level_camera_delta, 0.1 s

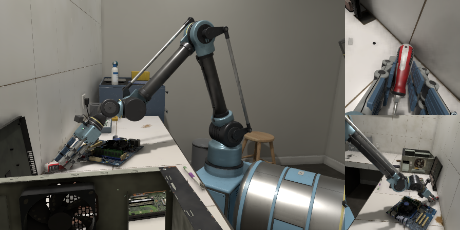R -383 389 932, -53 67 -53, -71 0 70, 28. Camera 1181, 1 21 98, 100 -4 0

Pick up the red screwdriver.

R500500500500500500472
